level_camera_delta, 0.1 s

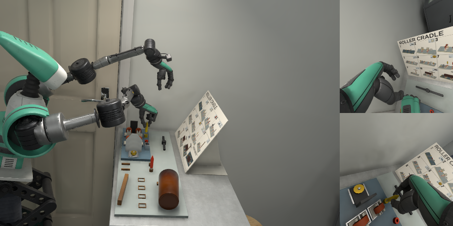R -44 695 1642, 4 100 2, 81 -4 58, 2, tips 15 34 124, 16 57 125, 6 45 63, -11 43 56, -22 41 51. L 21 485 1633, 0 100 0, -67 0 -74, 37, tips 15 -21 124, 24 -73 125, 6 -73 125, -10 -40 66, -22 -39 59. Base. Camera 1648, 4 35 93, 99 -10 0

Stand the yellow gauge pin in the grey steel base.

R499508500500500500498t501510497i502489496m500500500r500500500l500500500 L500500500500500500501t501500500i500500500r500500500l500500500 B500500500
